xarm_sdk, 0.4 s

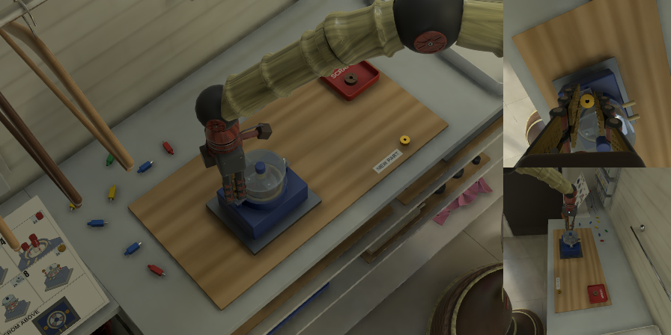R 629 432 159, 0 0 -100, 88 -48 0, 20. Camera -20 1000 1563, 39 -38 -84, -76 -64 -7
arm.set_servo_cartesian([629.0, 432.2, 159.4, -179.9, 0.2, 61.4])
arm.set_gripper_position(131)

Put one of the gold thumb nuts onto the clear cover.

arm.set_servo_cartesian([630.8, 432.1, 155.2, -180.0, 0.0, 61.5])
arm.set_gripper_position(92)
